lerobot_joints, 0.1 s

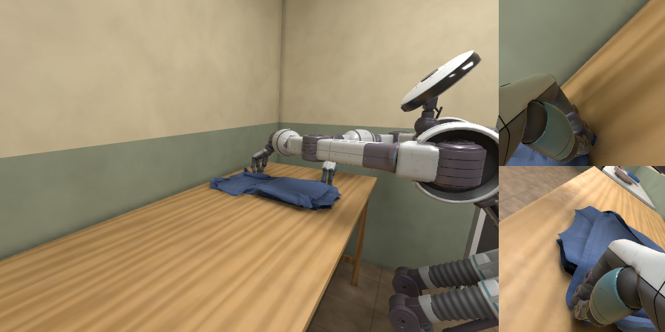R joints 108 71 -76 124 107 -62 -42, 560 -207 23, 0 0 -100, 3 100 0, 0, tips 20 49 154, 30 62 155, 5 63 155. L joints 124 -13 -94 32 57 -68 49, 1009 -196 23, 0 19 -98, -100 1 0, 0, tips 21 -48 154, 30 -59 154, 6 -62 156. Torso joints 282. Base. Camera 205 1107 454, 54 -80 -24, -83 -56 0
{"right_j1.pos": 108.4, "right_j2.pos": 70.7, "right_j3.pos": -75.8, "right_j4.pos": 124.1, "right_j5.pos": 107.5, "right_j6.pos": -62.0, "right_j7.pos": -41.6, "right_grip.pos": 0, "right_thumb_x.pos": 20.2, "right_thumb_y.pos": 48.6, "right_thumb_z.pos": 154.4, "right_index_x.pos": 30.5, "right_index_y.pos": 62.5, "right_index_z.pos": 154.9, "right_middle_x.pos": 5.0, "right_middle_y.pos": 62.9, "right_middle_z.pos": 154.7, "left_j1.pos": 124.0, "left_j2.pos": -12.7, "left_j3.pos": -93.8, "left_j4.pos": 32.4, "left_j5.pos": 56.9, "left_j6.pos": -68.3, "left_j7.pos": 48.8, "left_grip.pos": 0, "left_thumb_x.pos": 20.7, "left_thumb_y.pos": -48.0, "left_thumb_z.pos": 154.1, "left_index_x.pos": 30.2, "left_index_y.pos": -59.0, "left_index_z.pos": 153.7, "left_middle_x.pos": 6.2, "left_middle_y.pos": -62.0, "left_middle_z.pos": 155.6, "t1.pos": 282.5, "forward.pos": 0.0, "left.pos": 0.0, "turn_left.pos": 0.0}

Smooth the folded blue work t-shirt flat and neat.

{"right_j1.pos": 109.1, "right_j2.pos": 71.1, "right_j3.pos": -75.0, "right_j4.pos": 124.6, "right_j5.pos": 108.2, "right_j6.pos": -62.9, "right_j7.pos": -41.1, "right_grip.pos": 0, "right_thumb_x.pos": 23.0, "right_thumb_y.pos": 72.6, "right_thumb_z.pos": 145.8, "right_index_x.pos": 29.0, "right_index_y.pos": 48.9, "right_index_z.pos": 149.5, "right_middle_x.pos": 6.1, "right_middle_y.pos": 55.5, "right_middle_z.pos": 150.9, "left_j1.pos": 124.6, "left_j2.pos": -11.5, "left_j3.pos": -92.8, "left_j4.pos": 34.5, "left_j5.pos": 57.2, "left_j6.pos": -68.6, "left_j7.pos": 49.5, "left_grip.pos": 0, "left_thumb_x.pos": 23.9, "left_thumb_y.pos": -69.6, "left_thumb_z.pos": 146.1, "left_index_x.pos": 28.9, "left_index_y.pos": -47.4, "left_index_z.pos": 149.2, "left_middle_x.pos": 6.8, "left_middle_y.pos": -53.5, "left_middle_z.pos": 151.5, "t1.pos": 282.5, "forward.pos": 0.0, "left.pos": 0.0, "turn_left.pos": 0.0}
